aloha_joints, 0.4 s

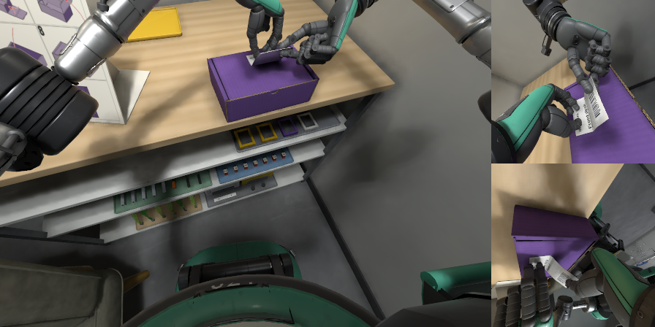R joints 90 46 -69 69 133 -102 137, 550 -146 121, -7 99 -12, -60 -14 -79, 0, tips 16 38 124, 17 51 125, 6 45 63, -10 43 56, -22 41 51. L joints 88 4 -58 65 71 -74 -16, 611 -110 86, 1 0 -100, -39 92 0, 15, tips 15 -32 125, 24 -62 125, 6 -62 125, -10 -40 66, -21 -39 60. Torso joints 159. Base. Head -7 50. Camera 173 -9 358, 45 -8 -89, -12 -99 3
[1.541, 0.077, -1.010, 1.127, 1.241, -1.285, -0.277, 0.15, 0.015, -0.032, 0.125, 0.024, -0.062, 0.125, 0.006, -0.062, 0.125, -0.010, -0.040, 0.066, -0.021, -0.039, 0.060, 1.573, 0.796, -1.205, 1.196, 2.313, -1.782, 2.393, 0.00, 0.016, 0.038, 0.124, 0.017, 0.051, 0.125, 0.006, 0.045, 0.063, -0.010, 0.043, 0.056, -0.022, 0.041, 0.051, 0.159, 0.000, 0.000, 0.000, -0.122, 0.864]

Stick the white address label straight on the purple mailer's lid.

[1.536, 0.077, -1.012, 1.123, 1.239, -1.281, -0.280, 0.17, 0.015, -0.031, 0.125, 0.024, -0.063, 0.125, 0.007, -0.063, 0.125, -0.010, -0.040, 0.066, -0.021, -0.039, 0.060, 1.575, 0.794, -1.205, 1.193, 2.313, -1.783, 2.393, 0.12, 0.015, 0.028, 0.124, 0.015, 0.068, 0.124, 0.006, 0.045, 0.069, -0.010, 0.042, 0.059, -0.022, 0.040, 0.054, 0.159, 0.000, 0.000, 0.000, -0.121, 0.864]
